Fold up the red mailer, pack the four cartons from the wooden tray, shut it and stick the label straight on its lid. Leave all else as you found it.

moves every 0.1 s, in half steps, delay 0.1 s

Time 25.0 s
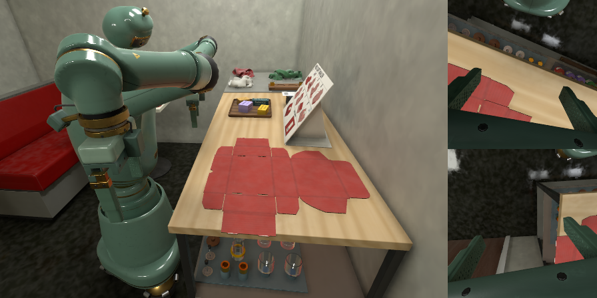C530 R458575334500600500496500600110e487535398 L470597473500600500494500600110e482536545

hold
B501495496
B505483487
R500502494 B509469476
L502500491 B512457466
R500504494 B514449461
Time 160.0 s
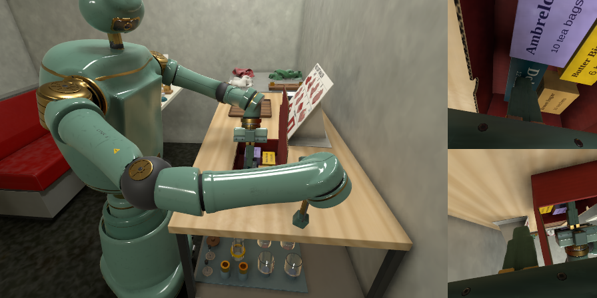C530 R548596374513557581401502515000e469566333 L521618421495593463599500485000e500580509

R502500501
hold
R502498501
hold
hold
hold
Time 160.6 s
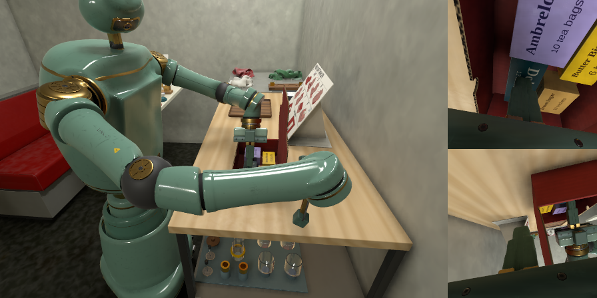C530 R548595374513557581401502515000e469566333 L521618421495593463599500485000e500580509

R500498524
R497496546 L502512501
R486494541
R472492523
R470494510
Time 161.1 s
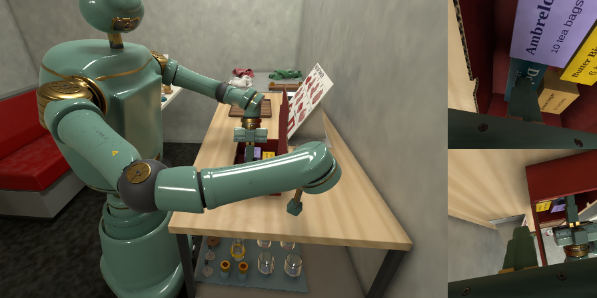C530 R546594382513557581401502515000e468568332 L521618421494592462599500485000e500580509

R475498504500500500518
R483500507
R488500511502500501537
R492498522
R495496530500498500513
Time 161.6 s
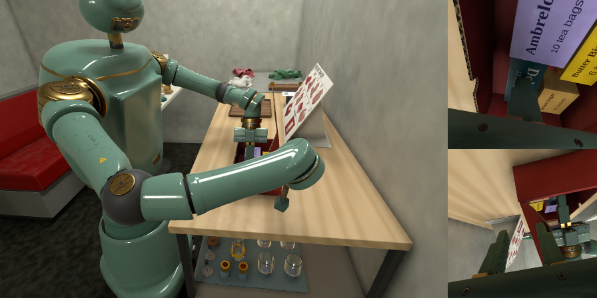C530 R540594384514557581401502516038e462569327 L521618421494593463599500485000e500580509

R498494541
R499490547
R503484548
R506478548502500501488
R508476542
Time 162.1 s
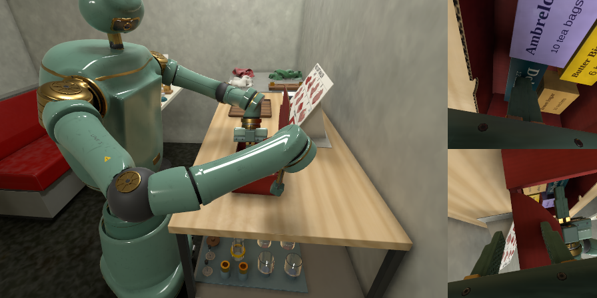C530 R540591394513558581401502515051e464569329 L521618421494593462599500485000e500580509

R508478539500502500471
R509482532
R512484529501500498491 L497514500
R514488523
R514490518503500500485
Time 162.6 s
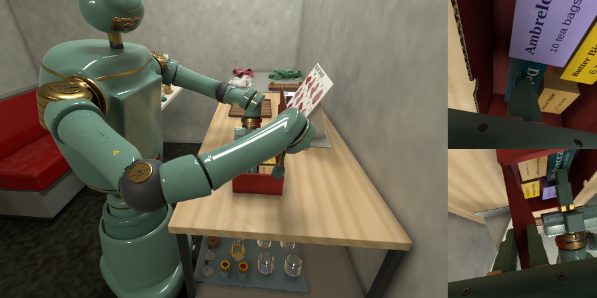C530 R543586403514558580401502515015e469567333 L521618421495593463599499485000e500580509

R511496509
R506498508
hold
hold
R502502507 L496484499
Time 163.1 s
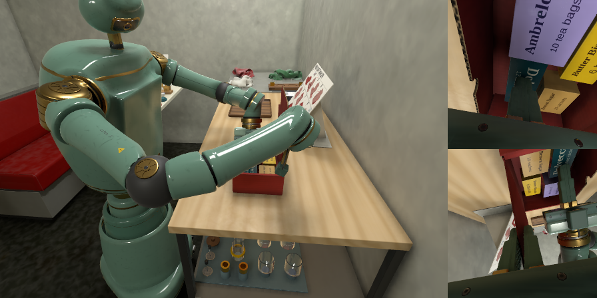C530 R544586403512558581401502514007e470567335 L522618421495593463599499485000e500580510

R502508507 L496450502
R500512503500502500500 L504410514497500500500
R498514499 L509398535496498502500
L517422571492498503500
L525452605486498504500
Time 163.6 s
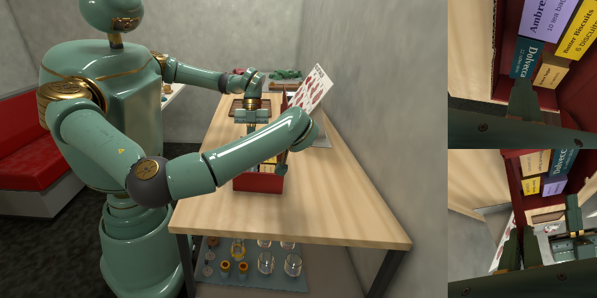C530 R544586404513556582401502515006e470568335 L523599429495591460599500486000e503569517

L529470621485498502500e463506612
L531472623486500504500
L532474621486500504500
L540474618483498504500
L563476601482498503500
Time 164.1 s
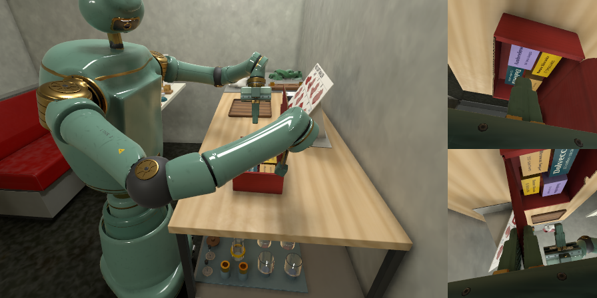C530 R544586404513556582401502515006e470568335 L530592458494585448599499487000e494569540

L589476581479500503500
L610480551480500501500
L615484524484500500500
L596490497490500499500
L570494484
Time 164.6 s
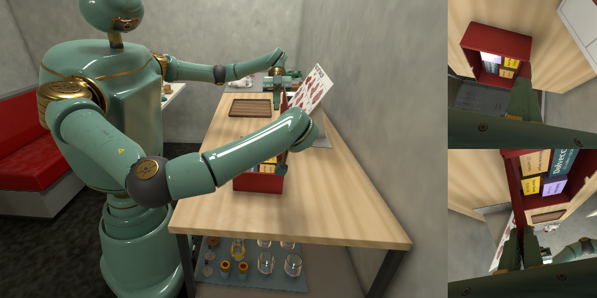C530 R544586404513556582401502515006e470568335 L556587473492574433599499487000e496566537

L537498488501498498500
hold
hold
L501500498
L501500496
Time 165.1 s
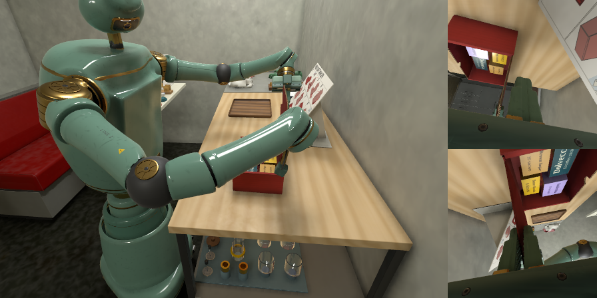C530 R544586404513556582401502515006e470568335 L561586471493574433599498488000e499565532

L500500479500504500500
L496502462500506500500
L482502469
L470502489
L466500502
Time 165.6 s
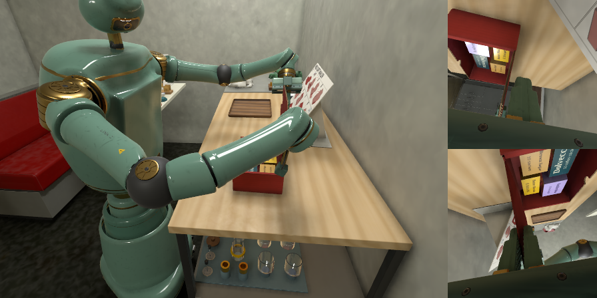C530 R544586404513556582401502515006e470568335 L558587465492574434599498485000e499566532

L466500502
L461500495500502500500
L455500485
R501514498 L457502470
L462502459
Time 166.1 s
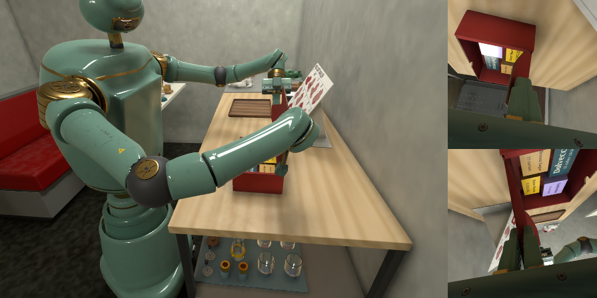C530 R544586404513556582401502514006e470568335 L549587464492575434599497485000e495569537

L466502454
L472500457
L481500464
L488500474
L493500483
